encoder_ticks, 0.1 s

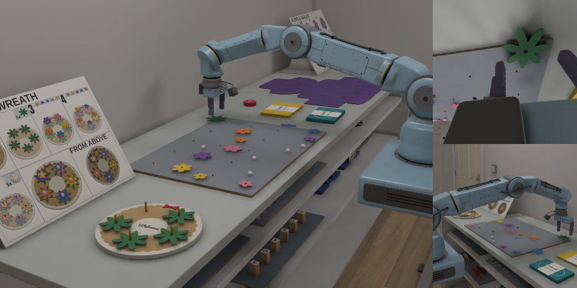R joints 7 70 7 39 -30 82 -30, 776 -65 50, 4 0 -100, 7 -100 0, 72. Torso joints 492. Base. Camera -146 1439 563, 49 -81 -34, -86 -51 -3
2133,2841,2131,2493,1702,2984,1705,72,492,0,0,2048

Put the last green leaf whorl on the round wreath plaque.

2136,2853,2131,2499,1708,2963,1717,72,492,0,0,2048
